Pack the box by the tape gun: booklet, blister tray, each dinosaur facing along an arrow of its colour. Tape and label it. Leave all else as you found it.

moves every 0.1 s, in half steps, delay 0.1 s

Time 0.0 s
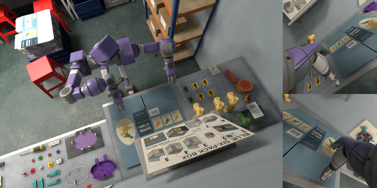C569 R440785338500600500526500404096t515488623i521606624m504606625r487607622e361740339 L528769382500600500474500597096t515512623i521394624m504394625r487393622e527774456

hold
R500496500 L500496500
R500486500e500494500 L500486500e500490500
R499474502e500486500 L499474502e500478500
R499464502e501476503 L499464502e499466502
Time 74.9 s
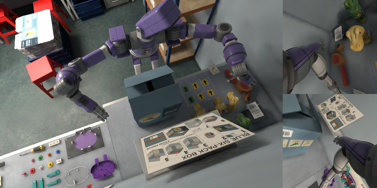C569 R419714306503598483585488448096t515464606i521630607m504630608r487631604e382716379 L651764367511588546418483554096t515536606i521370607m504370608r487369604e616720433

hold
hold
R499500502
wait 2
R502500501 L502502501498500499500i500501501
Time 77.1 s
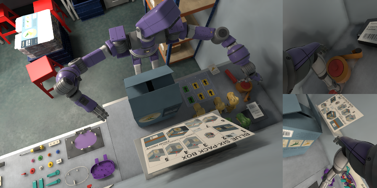C569 R419714306504598483585488448096t515464606i521630607m504630608r487631604e382716379 L686798375500600500401500511096t515524616i521382617m504382618r487381614e616731436

L501514498
L502528497e496506488
L501544496e494508479
L502552497
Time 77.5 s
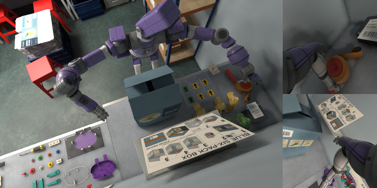C569 R419715306503598483585488448096t515464606i521630607m504630608r487631604e382716379 L686803375500600500401500511096t515524616i521382617m504382618r487381614e616731434

L501552498
L500548500
L500540500
L500532500
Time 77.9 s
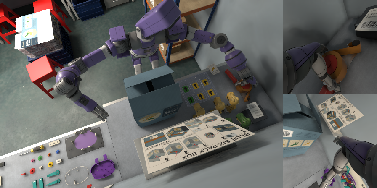C569 R419714306503598483585488448096t515464606i521630607m504630608r487631604e382716379 L686814375500600500401500511096t515524616i521382617m504382618r487381614e614736429

L500520500
L500508500
L500502500
hold
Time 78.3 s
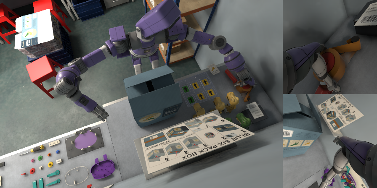C569 R419714306504598483585488448096t515464606i521630607m504630608r487631604e382716379 L686817375500600500401500511096t515525616i521382617m504382618r487381614e613739427

hold
Lt500499501i500503502m500503502r500503502
Lt500495503i500505503m500505503r500505503
Li500505503m500505503r500505503
Lt500499501i500505503m500505503r500504503
Lt500502499i500499500m500505503r500504503
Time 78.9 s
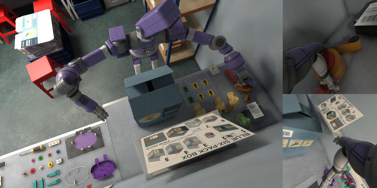C569 R419714306504598483585488448096t515464606i521630607m504630608r487631604e382716379 L686817375500600500401500511096t515522618i521386619m504387621r487386617e613739427

Lm500505503r500504503
Li500499499m500505503r500506503
Lm500505502r500506502
Lm500505501r500506501
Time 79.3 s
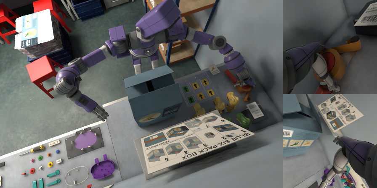C569 R419714306504598483585488448096t515464606i521630607m504630608r487631604e382716379 L686817375500600500401500511096t515524616i521385619m504393625r487391621e613739427

Lm500505500r500504500
Lt500494502i500503501m500501500r500500501
Lt500484506i500509503m500503501r500499500
Lt500475507i499514504m500507501
Lt500477506i499513504m500511501
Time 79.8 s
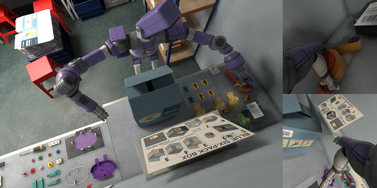C569 R419714306504598483585488448096t515464606i521630607m504630608r487631604e382716379 L686817375500600500401500511096t515519618i521389620m504394625r487395622e613739427

Li499515505m500516501r500501500
Lt500483503m500517501r500503500
Lt500484503i499516505
Li499517505r500506501
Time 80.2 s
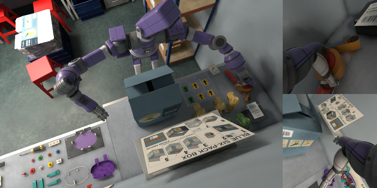C569 R419714306504598483585488448096t515464606i521630607m504630608r487631604e382716379 L687817375500600500401500511096t516511621i521390621m503394625r487396621e614738427

hold
hold
Lt497484503m501517501r501503501
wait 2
L500498500t496485503r501505501
L500492500
L499476502
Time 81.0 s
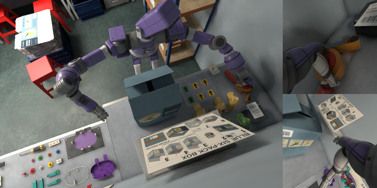C569 R419714306504598483585488448096t515464606i521630607m504630608r487631604e382716379 L686817375500600500401500511096t516512621i521390621m503395626r487397622e614738427

L498458506
L497434512498498499500
L493416517500494500500
L491416525500484500500t496485502m501516500
